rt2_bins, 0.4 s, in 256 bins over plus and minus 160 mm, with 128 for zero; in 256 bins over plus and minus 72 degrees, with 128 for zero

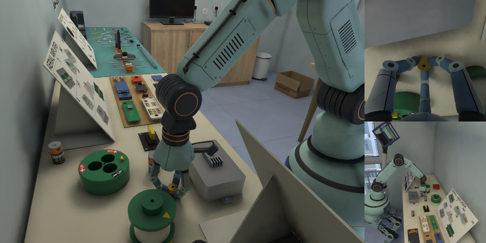R 426 203 836, 1 0 -100, 30 95 0, 20, tips 0 -20 146, 15 7 146, -15 7 146. Base. Camera 401 634 1287, 2 -86 -51, -100 -6 6

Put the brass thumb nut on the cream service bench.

0 128 128 135 128 128 128 193 128 110 132 143 139 132 114 138 131 128 128 128
